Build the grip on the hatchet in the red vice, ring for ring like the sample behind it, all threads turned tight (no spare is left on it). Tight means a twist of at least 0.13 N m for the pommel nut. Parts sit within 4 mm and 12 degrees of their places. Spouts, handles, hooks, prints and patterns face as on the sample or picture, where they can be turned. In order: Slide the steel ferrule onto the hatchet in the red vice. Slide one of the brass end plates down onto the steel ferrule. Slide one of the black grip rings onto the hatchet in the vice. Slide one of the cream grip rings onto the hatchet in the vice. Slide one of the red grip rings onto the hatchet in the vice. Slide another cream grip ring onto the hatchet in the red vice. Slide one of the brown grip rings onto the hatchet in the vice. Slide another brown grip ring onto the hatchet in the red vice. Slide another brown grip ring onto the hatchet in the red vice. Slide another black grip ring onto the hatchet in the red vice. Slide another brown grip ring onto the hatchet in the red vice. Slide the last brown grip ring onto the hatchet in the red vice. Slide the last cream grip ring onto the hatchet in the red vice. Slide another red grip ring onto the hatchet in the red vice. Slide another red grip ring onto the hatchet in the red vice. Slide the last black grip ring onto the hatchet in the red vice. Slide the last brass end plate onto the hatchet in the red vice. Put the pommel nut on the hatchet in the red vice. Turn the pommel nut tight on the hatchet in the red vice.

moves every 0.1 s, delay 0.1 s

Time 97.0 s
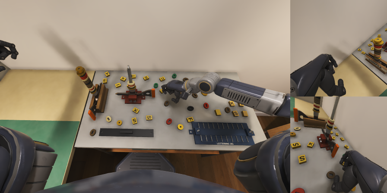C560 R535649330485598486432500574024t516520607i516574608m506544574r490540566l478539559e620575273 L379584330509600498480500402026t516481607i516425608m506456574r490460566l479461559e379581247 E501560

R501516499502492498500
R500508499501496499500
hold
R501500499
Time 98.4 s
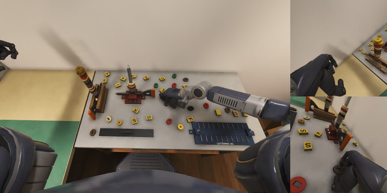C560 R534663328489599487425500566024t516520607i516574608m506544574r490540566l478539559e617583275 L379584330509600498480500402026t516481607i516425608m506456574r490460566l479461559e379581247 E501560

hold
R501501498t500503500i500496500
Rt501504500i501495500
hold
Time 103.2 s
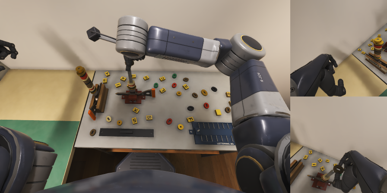C560 R487594339483599503516500599012t517527607i517565608m506545563r490543556l478542551e568562315 L380584330509600498480500402026t516481607i516425608m506456574r490460566l479461559e379580247 E501560

R498503500
R499503499
R500506499
R501509499
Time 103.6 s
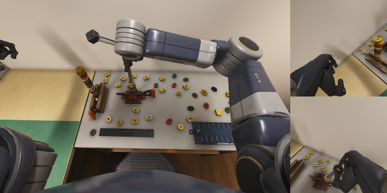C560 R485595340483599502515500599012t517527607i517565608m506545563r490543556l478542551e567563315 L380584330509600498480500402026t516481607i516425608m506456574r490460566l479461559e379580247 E501560

R502510499
R502510499501499501500
R501511499501499503500
R502513499501500506500
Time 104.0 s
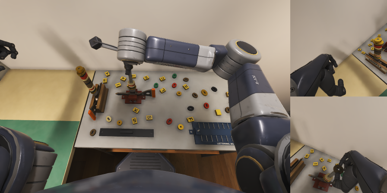C560 R486600340482598503514499599012t517527607i518564608m506545563r490543556l478542551e568565315 L380584330509600499480500402026t516481607i516425608m506456574r490460566l479461559e379580247 E501560

R503522500501500511500t500503498e520520492
R503531499501500514500t500504499i501493498
R503543499500500511500t499505500i501492499
R501543501500500507500t499506498i502490496
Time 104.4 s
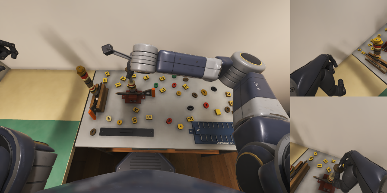C560 R485608340466594505514500599011t519528606i518565608m506545563r490543556l478542551e576573312 L380584330509600499480500402026t516481607i516425608m506456574r490460566l479461559e379580248 E501560

R502534500501501504500t500508496i502489495e508520490
R502528499
R502520500
R502512500t500507497i501491496
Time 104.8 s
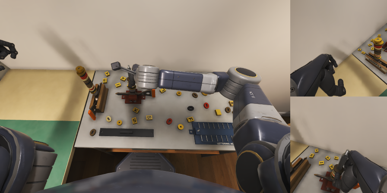C560 R485623340461592506514499599011t518528606i518564607m506545563r490543556l478542551e580584307 L380583330509600499480500402026t516481607i516425608m506456574r490460566l479461559e379580247 E501560

R502505500t500503498i501494498
Rt500502498i501495498
Rt500504498i501494498
R501500500i501492497
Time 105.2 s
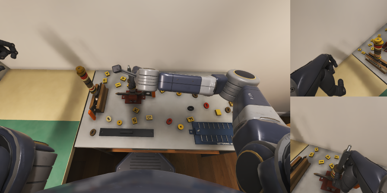C560 R485625340461592506514499599012t518528606i518565608m506545563r490543556l478542551e580585306 L380583330509600499480500402026t516481607i516425608m506456574r490460566l479461559e379580247 E501560

Ri501494497
R503500500t500501499i500498499
R505500499t500499500i500501500
R514499498t500498500i500502500
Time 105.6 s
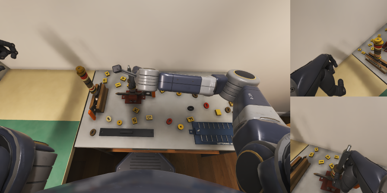C560 R485625340461592506514499599012t519528607i518565608m506545563r490543556l478542551e580586306 L380584330509600499480500402026t516481607i516425608m506456574r490460566l479461559e379580247 E501560

R525497497t499496500i500503500e521498491
R537493495499503499500t499496500i500505500e528493489
R546492494499507498500t499494500i499508500m500499505r500500503l500499501e532494485
R551499497499509497500t499496500i499506500m500499506r500499504l501498505e533498480
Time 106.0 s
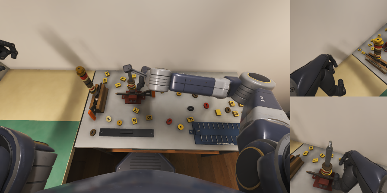C560 R498623338463593507518500598019t518523607i517569608m506545563r490543556l478542551e588585302 L380584330509600498480500402026t516481607i516425608m506456574r490460566l479461559e379580247 E501560

R552509500499509496500t499497500m500500507r500498507l500499504e532500476
R552513501499509496500t499499500m500500506r500499504l500499503e532501472
R552514501499509497500m500500505r499501504l500500502e530500470
R553515501499509497500r500500502e527499469
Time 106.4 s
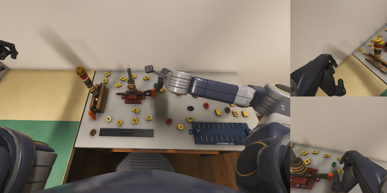C560 R521627339469594510532500595024t517520607i517574608m506544571r490541562l478540555e603585291 L379584330509600498480500402026t516481607i516425608m506456574r490460566l479461559e379581247 E501560

R552515501499509496500m500500502r500500502l501500502e525498470
R552514501498510496500e522496471
R552514501498510497500r500499501l500500502e519496470
R552514501499509497500r500499501e518495469
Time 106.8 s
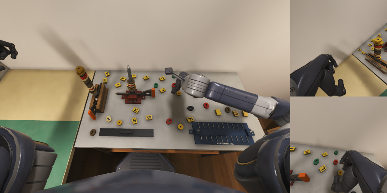C560 R544634339475596512545500589024t517520607i517574608m506544574r490541564l479540558e615584277 L379584330509600499480500402026t516481607i516425608m506456574r490460566l479461559e379581247 E501560

R552515501499509497500r500499501e515495471
R551517502498510497500e511497475
R549520502498510497500r500500501l501499501e508499478
R544526501498510496500e503504485
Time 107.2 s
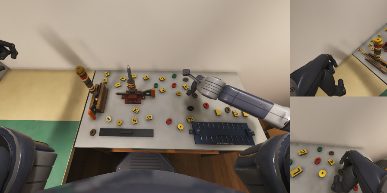C560 R566641341481597513558500582024t517520607i517574608m506544574r490540565l478540559e622582264 L379584330509600499480500402026t516481607i516425608m506456574r490460566l479461559e379581247 E501560

R535531500497510496500e499509492
R520527500498508498500e496511498
R508519499499505499500
R502511499
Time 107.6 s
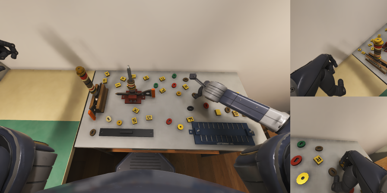C560 R579654341486598512568500574024t517520607i517574608m506544574r490540566l479539560e622585259 L379584330509600498480500402026t516481607i516425608m506456574r490460566l479461559e379581247 E501560

R500504499500501499500
hold
hold
R499504501
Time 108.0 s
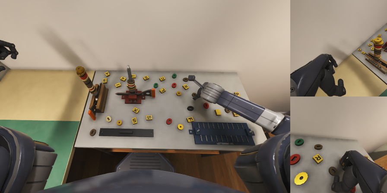C560 R579656341488599512569500573024t517520607i517574608m506544574r490540566l479539560e621587259 L379584330509600499480500402026t516481607i516425608m506456574r490460566l479461559e379581247 E501560

R497510502
R496515502
R497517502
R498515500
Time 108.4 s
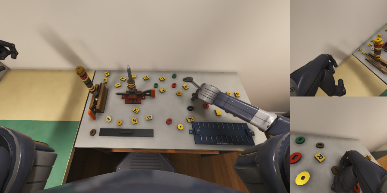C560 R578661342488599512569500573024t517520607i517574608m506544574r490540566l479539560e619590261 L379584330509600498480500402026t516481607i516425608m506456574r490460566l479461559e379581247 E501560

R500510499e498503502
R501505499
hold
hold
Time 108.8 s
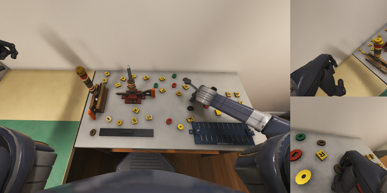C560 R578664342488599512569500573024t517520606i517574608m506544574r490540566l479539560e618591261 L379584330509600499480500402026t516481607i516425608m506456574r490460566l479461559e379581247 E501560

hold
Rt500504500i500495500
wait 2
Rt500504500i500495500
hold
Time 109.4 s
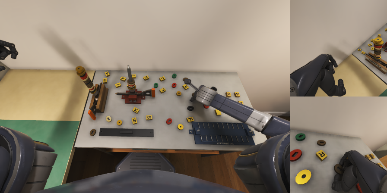C560 R578664342488599512569500573019t517522606i517569608m506544574r490540566l479539560e618591261 L379584330509600499480500402026t516481607i516425608m506456574r490460566l479461559e379580247 E501560

Ri500495500
Rt501503500i501495500
Ri501495500
Rt500501500i500498499
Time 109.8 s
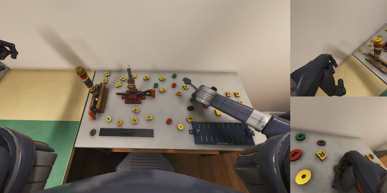C560 R578664342488599512569500573014t517525606i517565608m506544574r490540566l479539560e618591261 L379584330509600499480500402026t516481607i516425608m506456574r490460566l479461559e379580247 E501560

Rt500505498i501496497m500500497r500500497l500500498
Rt500508497i501492496
Rt500508497m500500497r500500497l501500497
R501497499t501509497i502489496m500500497r500500497l501501497
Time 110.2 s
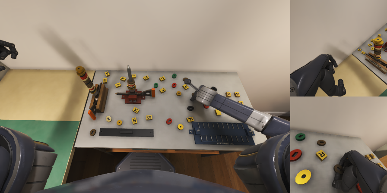C560 R578664342488599512569500573012t517527606i518565607m506544572r490540564l479539558e618591261 L379584330509600499480500402026t516481607i516425608m506456574r490460566l479461559e379580247 E501560

R501492499m500500497r500500497
R499482500500499500500t501507497i502490496m500500497r500500497l500500498
R497471499500496500500t500504498i501493497m500500497r500500497l500500498e508484502
R488464499500493500500t500503498i500494497m500500497l500500498e508480506
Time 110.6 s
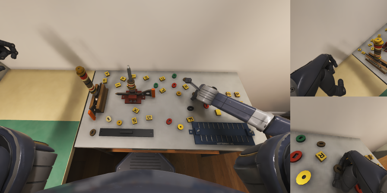C560 R578661342488599512568500573012t517527607i518565608m506544568r490540561l479540555e619590261 L379584330509600498480500402026t516481607i516425608m506456574r490460566l479461559e379580247 E501560

R475462499500491500500m500500497r500501497l500501498e504482512
R464463499500489501500m500500497l500501498e499485519
R460465499500488500500m500501498e497487523
R460466498500488500500m500501498r499501499l500501499e494488525
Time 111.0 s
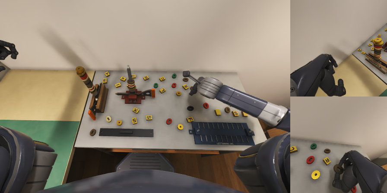C560 R567645342486598510558500582012t517527607i517565608m506544565r491541558l479540553e621582266 L379584330509600499480500402026t516481607i516425608m506456574r490460566l479461559e379581247 E501560

R459466498500488500500l500501499e492487527
R459466498500488500500r499501499e490486529
R460466498500488500500r500501499e488486529
R460466498500488501500e484486529
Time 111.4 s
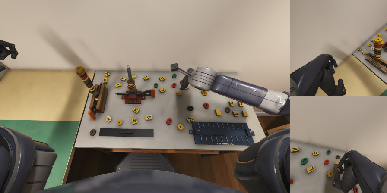C560 R549629341485599507542500591012t517527607i517565608m506545563r490542557l478541551e617576278 L379584330509600498480500402026t516481607i516425608m506456574r490460566l479461559e379581247 E501560

R460466498500488501500e482484529
R460466498500488500500r500501500e481483529
R460466499500488500500e476484529
R460466499500488501500e474482527
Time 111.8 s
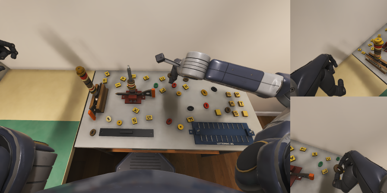C560 R531614341484599504524500597012t517527607i517565608m506545563r490542556l478541551e609569291 L379584330509600498480500402026t516481607i516425608m506456574r490460566l479461559e379580247 E501560

R460466498500488501500e473481525
R460467498500488500500i501494498e473482523
R459468498500488500500e469482522
R457475498500488501500e467487520
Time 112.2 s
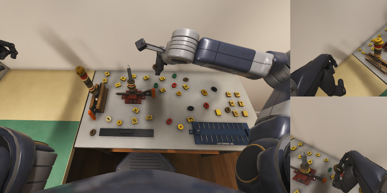C560 R513600340483599501506500600012t517527607i517565608m506545563r490543556l478541551e598561303 L379584330509600498480500402026t516481607i516425608m506456574r490460566l479461559e379581247 E501560

R454484498500488501500e465491519
R460492498501490501500
R473499498501494501500
R486502498500497501500
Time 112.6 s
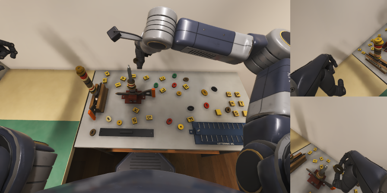C560 R494591340483599498489500599012t517527607i517565608m506545563r490543556l478541551e583556311 L380583330509600499480500402026t516481607i516425608m506456574r490460566l479461559e379580247 E501560

R495501499500498500500
hold
hold
hold
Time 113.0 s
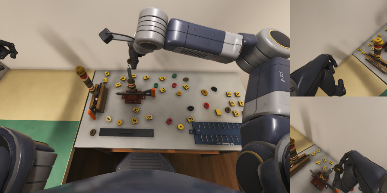C560 R489592340483599497485500599012t517527607i517565608m506545563r490543556l478541551e580556312 L380583330509600499480500402026t516481607i516425608m506456574r490460566l479461559e379580247 E501560

R495501498500501501500
R491503498500502501500
R492504498
R495504498500501500500
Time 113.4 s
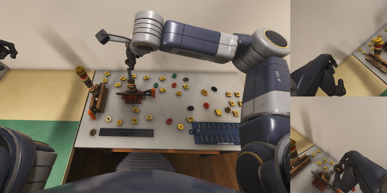C560 R487593340482598498487500599012t517527607i517565608m506545563r490543556l478541551e578557313 L380583330509600498480500402026t516481607i516425608m506456574r490460566l479461559e379580247 E501560

R498504499500501500500
R500504499
R500506499
R501508498e498501500
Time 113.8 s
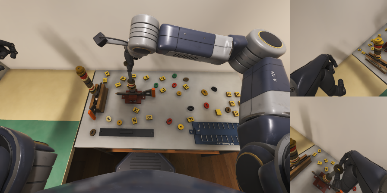C560 R485595339483598498488500599012t517527607i517565608m506545563r490543556l478541551e576558313 L380583330509600498480500402026t516481607i516425608m506456574r490460566l479461559e379580247 E501560

R501509499
R501509499t499503498
R501510499500500502500
R502512499500500505500
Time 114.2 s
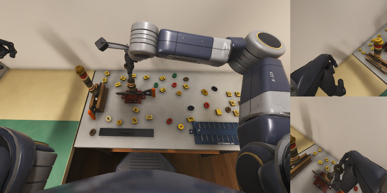C560 R485599339482598498488500599012t517528606i517565608m506545563r490543556l478541551e576558313 L380582330509600499480500402026t516481607i516425608m506456574r490460566l479461559e379580247 E501560

R503519499499501510500i501493498
R502524500498501514500t500502499i501493498e522529488
R502528500499500513500
R502530499499500509500
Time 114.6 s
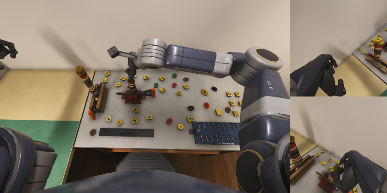C560 R485608339467594496489500599012t517527607i517564608m506545563r490543556l478541551e583569310 L380583330509600498480500402026t516481607i516425608m506456574r490460566l479461559e379580247 E501560

R501530499499500505500i501494497
R501527500e503516493
R501519499
R501510499
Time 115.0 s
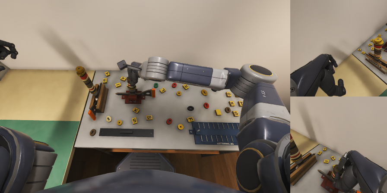C560 R485621339461592495488500599012t517527607i517564608m506545563r490543556l478541551e587579305 L380584330509600498480500402026t516481607i516425608m506456574r490460566l479461559e379581247 E501560

R501504499
hold
Rt499504497i501493497
Rt499505497i501492496
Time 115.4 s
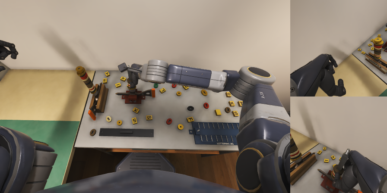C560 R485623339461592495488500599012t517527607i517565608m506545563r490543556l478541551e587581305 L380584330509600499480500402026t516481607i516425608m506456574r490460566l479461559e379581247 E501560

R502501499t499504498i501493498
R503501500t500501499i500498499
R505500500t500499500i500501500
R513499501t500497500i500502500
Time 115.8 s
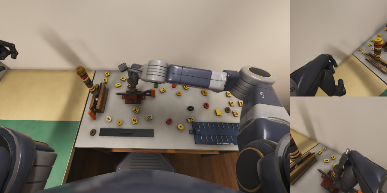C560 R485623339461592495488500599013t518527606i517565608m506545563r490543556l478541551e587581305 L380584330509600499480500402026t516481607i516425608m506456574r490460566l479461559e379581247 E501560

R524498502500500499500t499496501i500503500
R537494505501498499500t499495500i500504500e530488486
R546492508501497498500t499494500i499508500m500499505r500499502l500499501
R549499513500497497500m500499506r500498506l501498505
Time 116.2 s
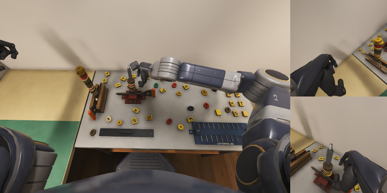C560 R497621341463593496487499599020t517522607i517569608m506545563r490543556l478541551e595579300 L380584330509600498480500402026t516481607i516425608m506456574r490460566l479461559e379580247 E501560

R548509517500496496500m500500506r500499505l500499504
R547515519501496496500m500500506r500499503l500499503e525492478
R547516519501496497500m500500505r500500502l500500502e521491480
R548516519501496497500m500499504r500500502e518493481
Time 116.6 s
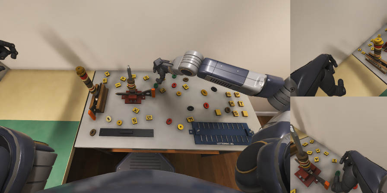C560 R518626349468595494481500598025t516519607i516575608m506544571r490541562l478540555e609575290 L379584330509600499480500402026t516481607i516425608m506456574r490460566l479461559e379581247 E501560

R548515518501497497500r500500502e515494483
R547515518501497496500m500500501r500500502l500500502e511494487
R547516519501496496500r500500502e508498489
R547516519501496497500e506502490
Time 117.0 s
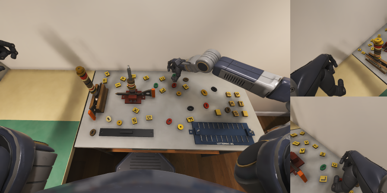C560 R539633358473596493476500597025t516519607i516575608m506543574r490541564l478540558e616572282 L379584330509600499480500402026t516481607i516425608m506456574r490460566l479461559e379581247 E501560

R547517519501496497500r500499501l501500501e503507492
R546518518501496496500r500499501e500511495
R544521517502496496500e497515498
R538528515502496496500
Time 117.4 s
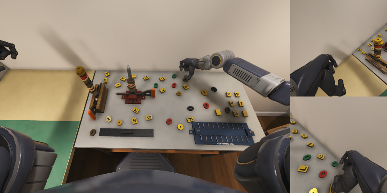C560 R560641366478597493471500596025t516519607i516575608m506544574r490540566l479539559e617575278 L379584330509600499480500402026t516481607i516425608m506456574r490460566l479461559e379581247 E501560

R531532512502496496500
R518527506501496497500
R507519502501498498500
R501510500
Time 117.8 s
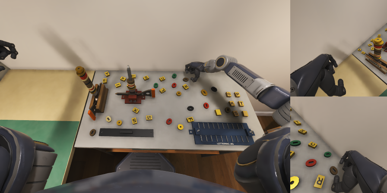C560 R571653371483598493465500594025t516519607i516575608m506544574r490540566l479540559e614583278 L379584330509600498480500402026t516481607i516425608m506456574r490460566l479461559e379580247 E501560

R500503499
R500501499
R500500499
hold
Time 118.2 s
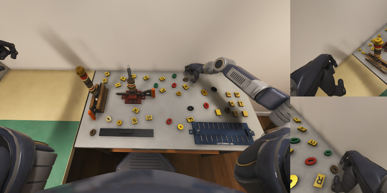C560 R571656371483598494465500594025t516519607i516575608m506544574r490540566l479540559e613585278 L379584330509600499480500402026t516481607i516425608m506456574r490460566l479461559e379581247 E501560

hold
R498504500
R496510501
R496515501e493505506
R497517501
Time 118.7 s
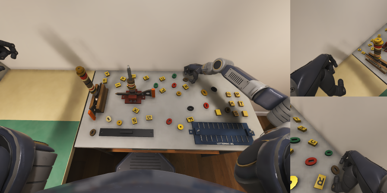C560 R570658371483598494465500594025t516519607i516575608m506544574r490540566l479540559e612587279 L379584330509600499480500402026t516481607i516425608m506456574r490460566l479461559e379581247 E501560

R497515500
R499510499
R501504499
hold
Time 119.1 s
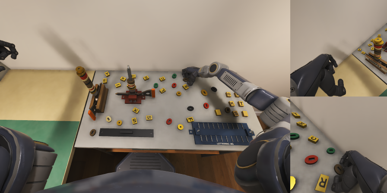C560 R569664372483598494465500594025t516519607i516574608m506544574r490540566l479540559e609589280 L379584330509600498480500402026t516481607i516425608m506456574r490460566l479461559e379581247 E501560

R500501499
hold
Rt500504500i500496500
Ri500495500
hold
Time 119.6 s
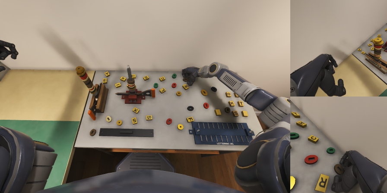C560 R569664372483598494465500594023t516520606i517573608m506544574r490540566l479540559e609590281 L379584330509600499480500402026t516481607i516425608m506456574r490460566l479461559e379581247 E501560

Rt500503500i500495500
R500501499500499500500i500495500
Ri501495500
Rt501503500i501495500
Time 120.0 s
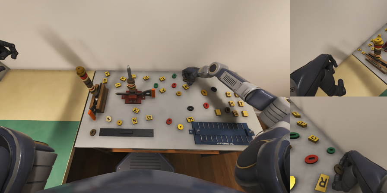C560 R569664372484598494465500594017t517523606i517567608m506544574r490540566l479540559e609590281 L379584330509600499480500402026t516481607i516425608m506456574r490460566l479461559e379581247 E501560

Rt501504500i501495500
Rt500501500i500499500
Rt500503499i500497498m500500499r500500499
Rt500507498i501493496m500500497r500500497l500500497
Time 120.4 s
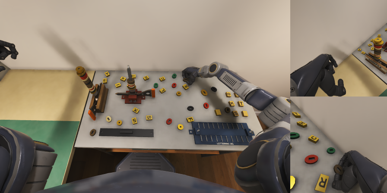C560 R569664372484598494465500594014t517525606i518564608m506544574r490540566l479540559e609590281 L379584330509600499480500402026t516481607i516425608m506456574r490460566l479461559e379581247 E501560

Rt500509497i501490495
R501499499m500500497r500500497
R501495499t500509497i502488495m500500497r500500497l501501498
R500488499t500507497i502490496m500500497l501501498
